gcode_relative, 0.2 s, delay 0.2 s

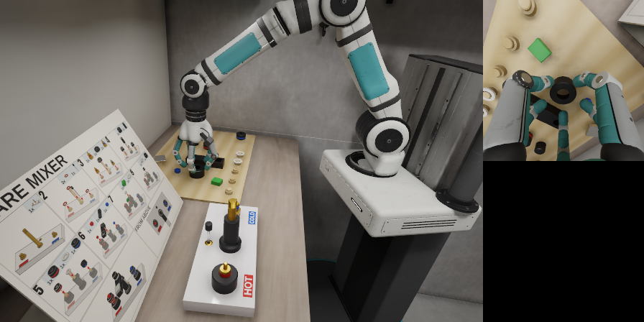R 568 -139 53, 0 0 -100, 83 -56 0, 60, tips 0 -38 146, 37 -12 146, 23 31 146, -22 31 146, -37 -12 146. Base. Camera 577 654 501, -17 -86 -48, -99 15 7

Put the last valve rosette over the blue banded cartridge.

G91 G1 X0.0 Y0.0 Z-7.0 A0.0 B0.0 C0.0 S50.9
M100 (thumb) 0.0 3.1 1.1
M100 (index) -1.4 0.8 1.4
M100 (middle) -0.8 -1.2 1.4
M100 (ring) 0.6 -1.5 1.6
M100 (little) 1.6 0.7 1.4
